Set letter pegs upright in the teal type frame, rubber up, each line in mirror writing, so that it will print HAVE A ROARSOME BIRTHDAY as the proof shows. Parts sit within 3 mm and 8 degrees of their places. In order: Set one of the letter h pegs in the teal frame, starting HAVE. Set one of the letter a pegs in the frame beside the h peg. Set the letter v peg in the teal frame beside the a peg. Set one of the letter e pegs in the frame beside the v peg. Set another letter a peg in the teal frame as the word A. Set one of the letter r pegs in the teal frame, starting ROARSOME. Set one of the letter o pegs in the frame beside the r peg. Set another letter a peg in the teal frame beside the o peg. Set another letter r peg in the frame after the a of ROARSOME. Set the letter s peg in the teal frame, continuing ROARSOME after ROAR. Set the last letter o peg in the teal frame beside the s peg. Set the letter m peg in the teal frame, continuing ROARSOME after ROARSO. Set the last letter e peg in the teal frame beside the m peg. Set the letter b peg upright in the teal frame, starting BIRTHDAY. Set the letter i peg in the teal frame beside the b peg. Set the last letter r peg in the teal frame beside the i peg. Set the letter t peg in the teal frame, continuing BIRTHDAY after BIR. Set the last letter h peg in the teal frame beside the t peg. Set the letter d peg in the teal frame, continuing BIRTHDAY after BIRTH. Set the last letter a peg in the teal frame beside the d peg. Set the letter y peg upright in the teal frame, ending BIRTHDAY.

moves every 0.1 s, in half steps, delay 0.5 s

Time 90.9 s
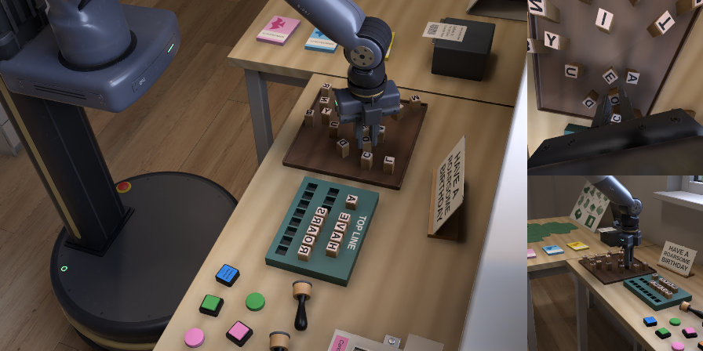C546 R528710470500600500599500515017e473591490

R445494405500538500500
R437500396500544500500
R436500394500544500500
R447504408498538501500
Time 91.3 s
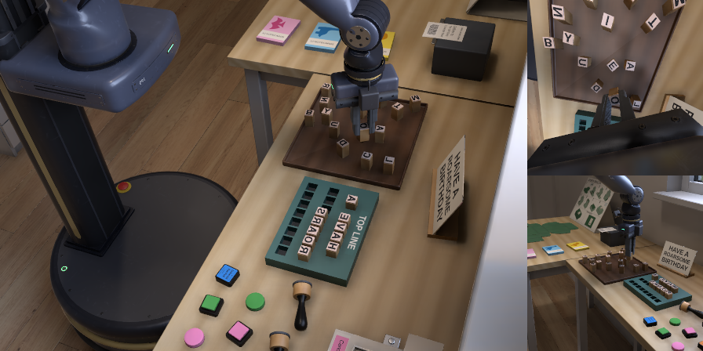C546 R526699466500600500599500510017e468584490

R456510424498530501500
R471514454500518500500
R484512477500510500500
R495506491
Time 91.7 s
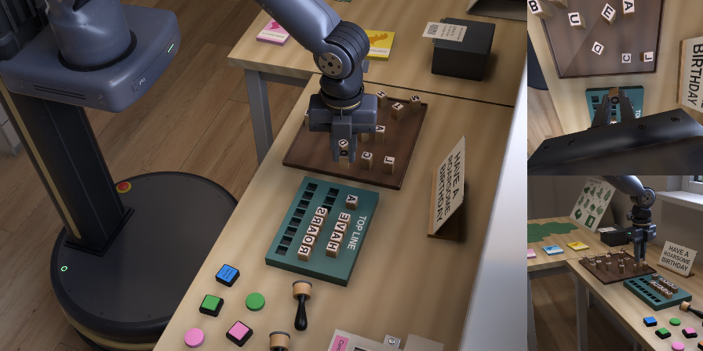C546 R514698445500600501598500481017e462582480

R499502498
hold
R498498501499500498500
hold
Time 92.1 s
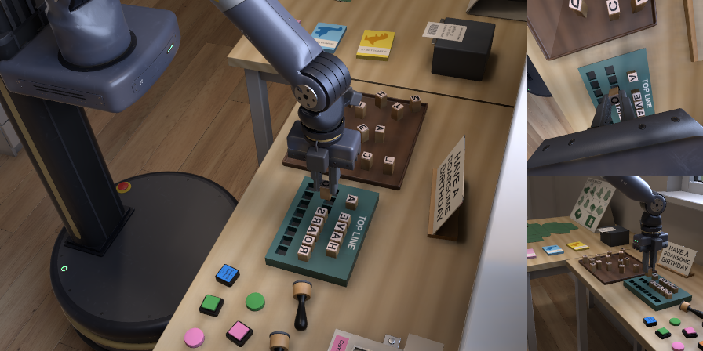C546 R506700432500600501593500463017e457584471

R497498502
hold
R498500501
R498508501
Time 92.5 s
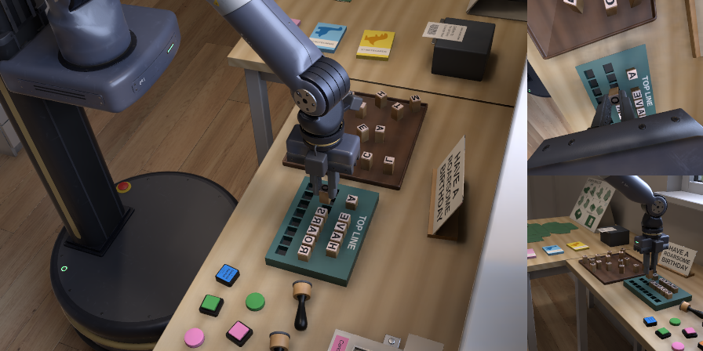C546 R506701431500600500592500462017e457585470

R497516499
R497522499
R497524499
R497522499
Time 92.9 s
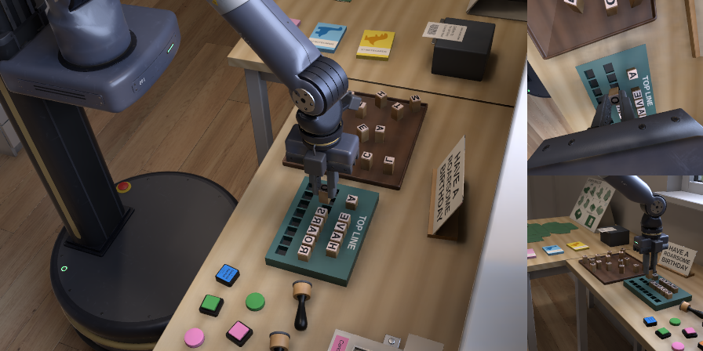C546 R506701431500600500592500462017e457584470

R498516501
R500512500
R498512501
R498512501
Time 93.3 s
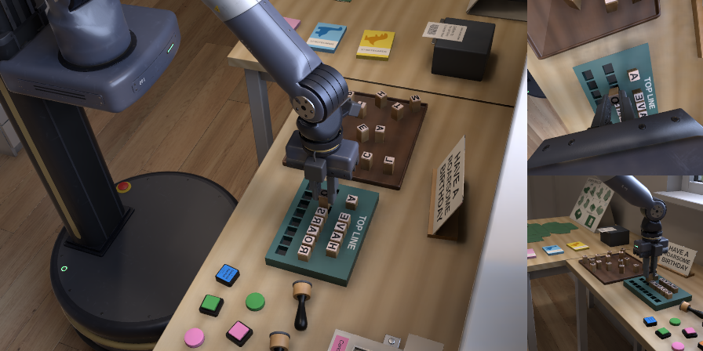C546 R506705431500600500592500462017e458587469

R498508501
R498504501
hold
hold
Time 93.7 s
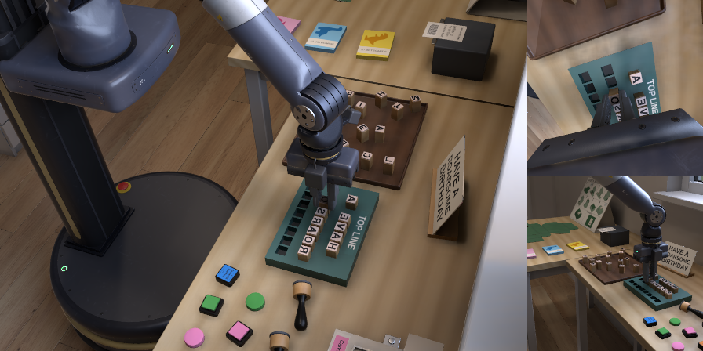C546 R506709431500600500592500462017e459589468

R498500501500500500511
hold
hold
hold
R499492498
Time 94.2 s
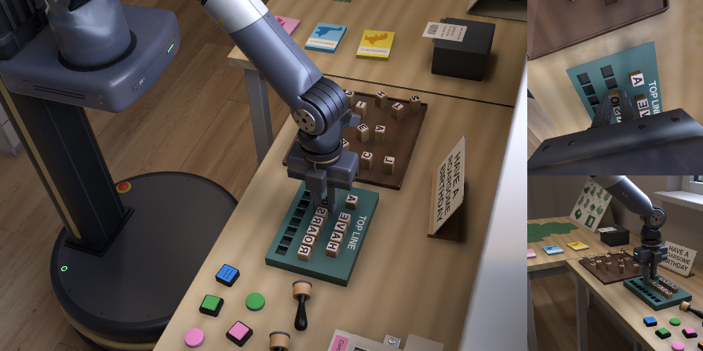C546 R506710431500600500592500462017e460591468

R497480499
R499464503
R502452508500502500500
R515456521500508500500
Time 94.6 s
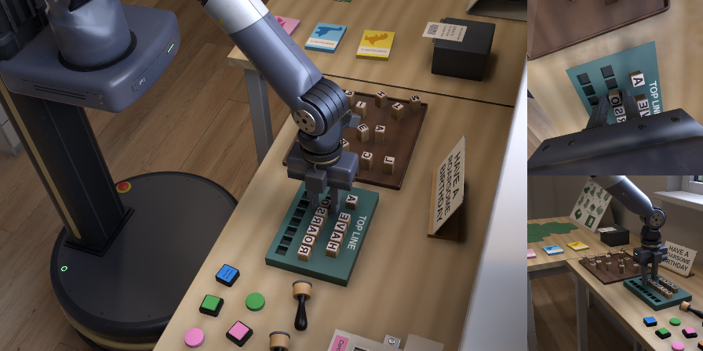C546 R506711431500600500592500462028e460591468

R530474543500518500500
R547490565500528500500
R562498587501536502500
R570500596502540499500
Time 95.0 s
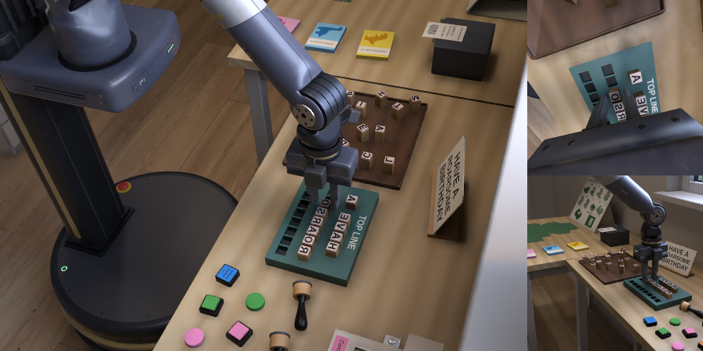C546 R506707431500600500592500462028e459588469

R575500605502542499500
R577498604500542500500
R574498603500542500500
R574498603502542499500
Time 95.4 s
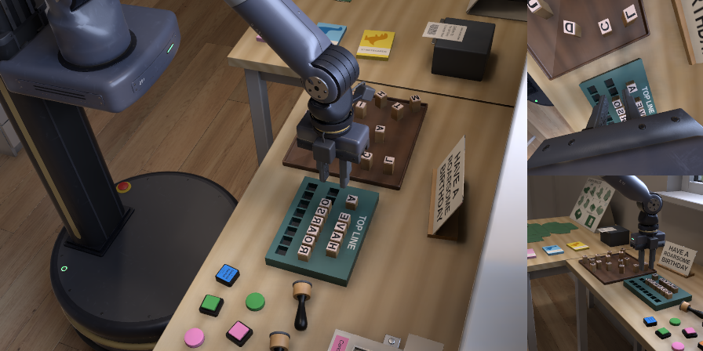C546 R512701439500600500587500450028e461584475

R576498602502542499500
R576500602502544499500
R572498599502542499500
R563502588502536499500
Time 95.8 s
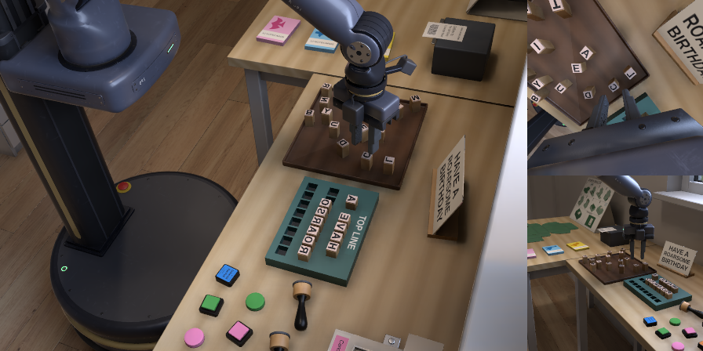C546 R529701461500600500568500426028e469587487

R549512569500528500500
R531518542500520500500
R515518521
R504514507501504497500
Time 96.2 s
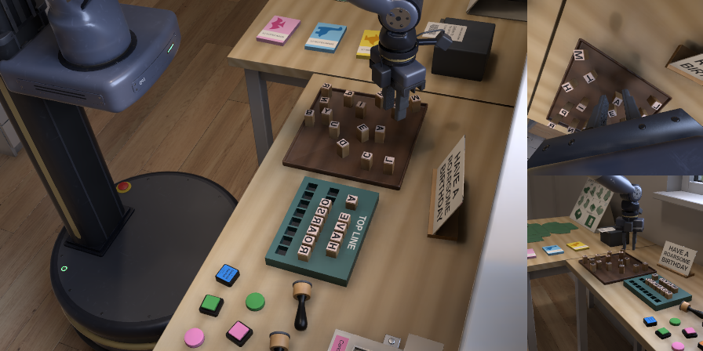C546 R545701483500600500541500409028e477594499

hold
hold
hold
hold
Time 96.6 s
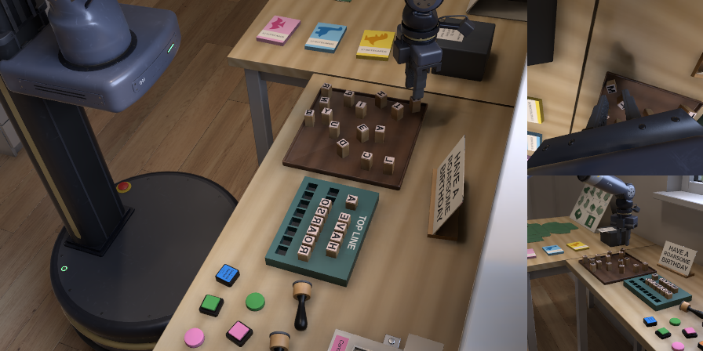C546 R556703498499600500521500402028e483604508

R499506498
R499514498
R497520499
R497520499
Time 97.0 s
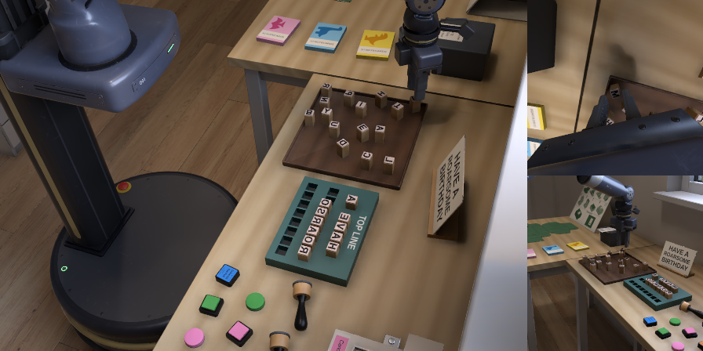C546 R557705499500600500519500402028e483606508

R497518499
R499512498500500500472
R499506498
hold
hold
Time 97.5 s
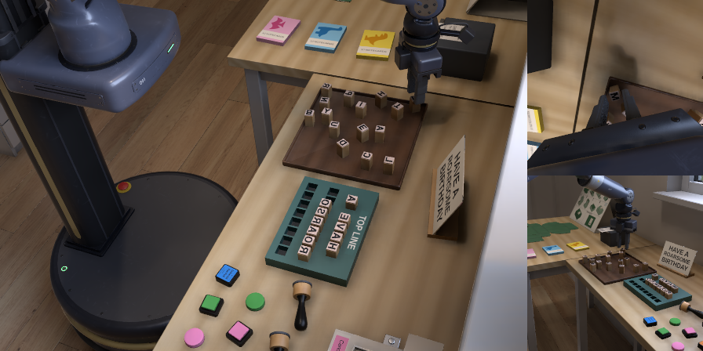C546 R557708499500600500519500402028e484608508

hold
hold
hold
hold
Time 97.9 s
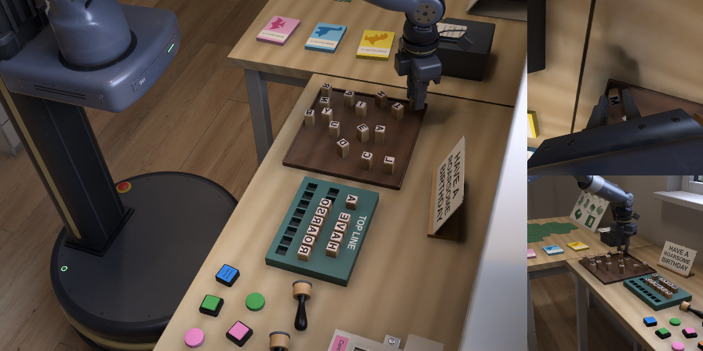C546 R557711499500600500519500402028e484610508

R497496499
R497486499
R497474499
R496450498500498500500
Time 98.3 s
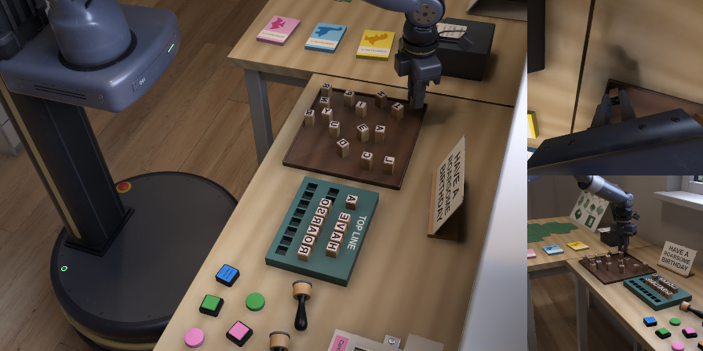C546 R557712499500600500519500402017e484610508

R493436492500496500500
R481444476500490500500
R466464457500482500500
R448482435500472500500
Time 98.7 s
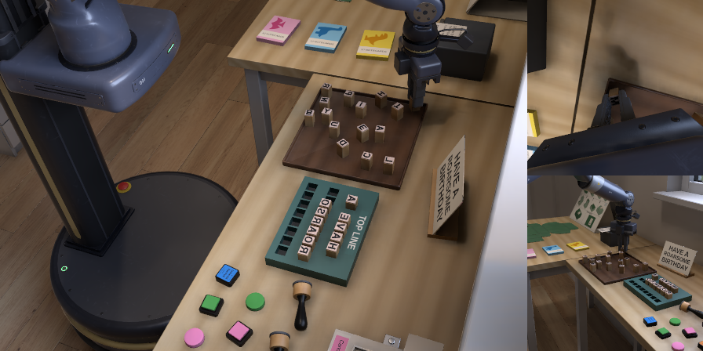C546 R557710499500600500519500402017e484610508

R436494422500464500500
R427498411500460500500
R425498407498460501500
R427498406498458501500
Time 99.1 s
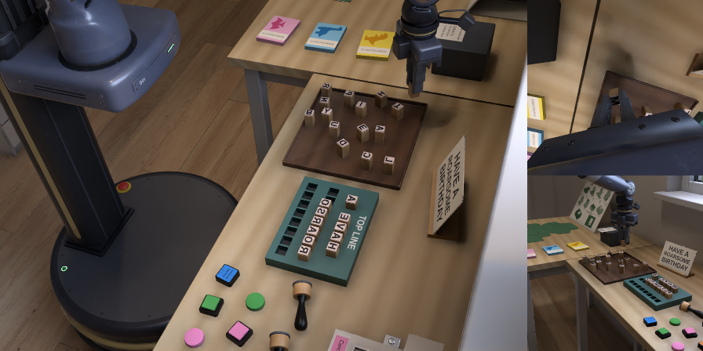C546 R555699495500600500525500403017e481601507

R426500404500456500500
R426498404500458500500
R426498409498458501500
R426500409498458501500
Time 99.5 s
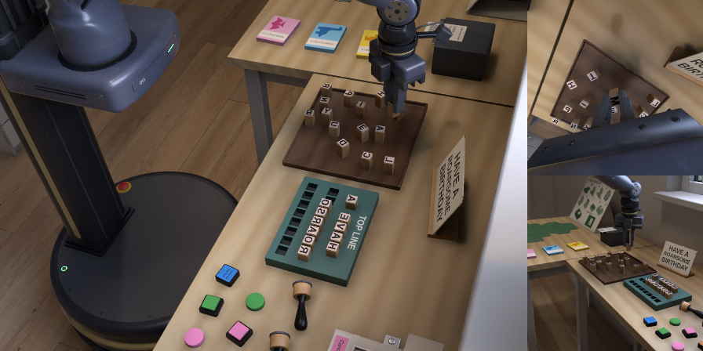C546 R541698478501600500549500413017e475591498

R429502410500460500500
R439504422500466500500
R449508437498470501500
R468512461498480501500
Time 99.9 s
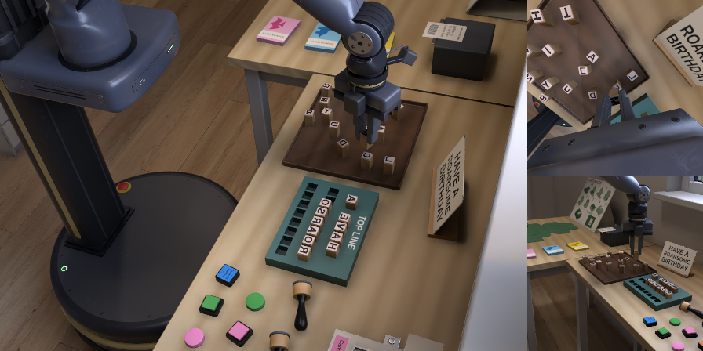C546 R525698458500600500574500432017e468585487

R482512481
R493508492500498500500
R497502499
hold
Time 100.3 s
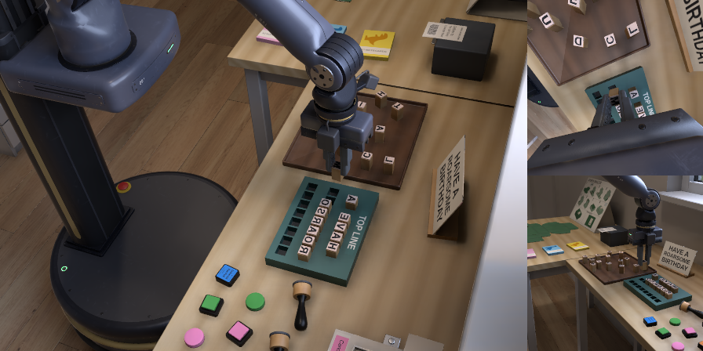C546 R511699440500600501589500455017e460582476

hold
hold
hold
R499498503
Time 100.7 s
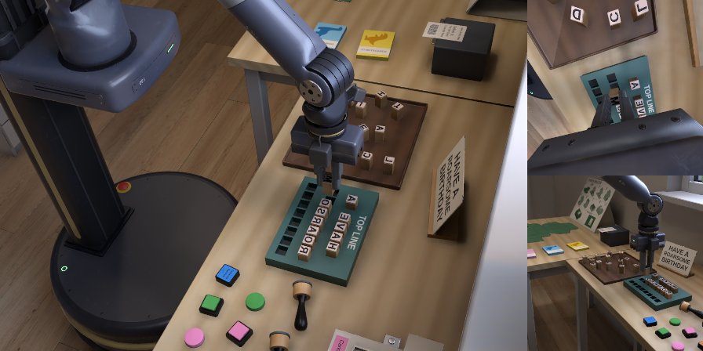C546 R508701436500600500592500461017e459584473

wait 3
R497508499
R497518499
R497524499499498498500
R498524501
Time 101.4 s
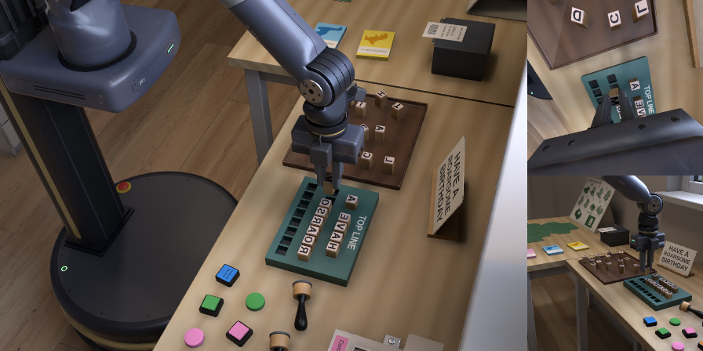C546 R508701436500600500592500461017e459584473

R498520501
R498516501
R498512501
R498512501
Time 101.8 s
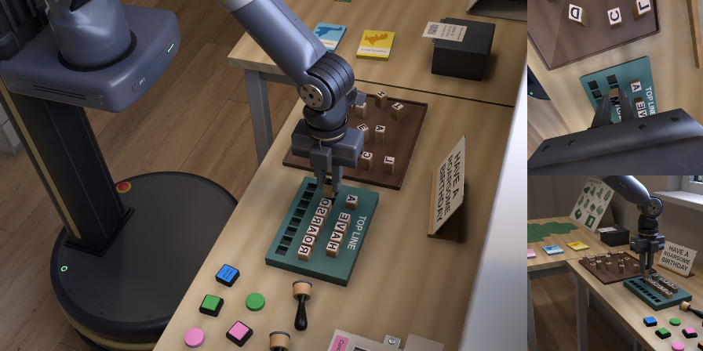C546 R508704436500600500592500461017e459585472

R498510501
R498508501
R498504501
hold
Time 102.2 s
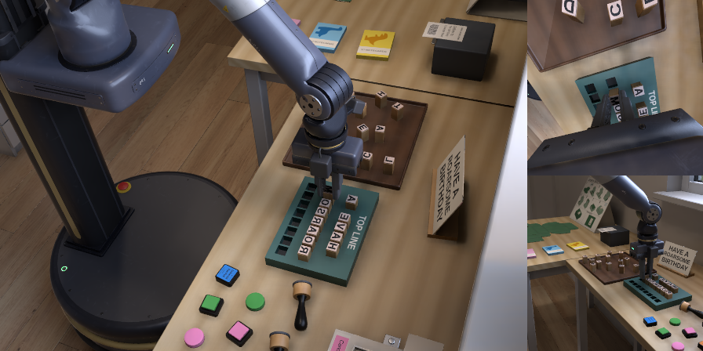C546 R508708436500600500593500462017e461588471

hold
R498498501500500500510
R498498501500500500509
hold
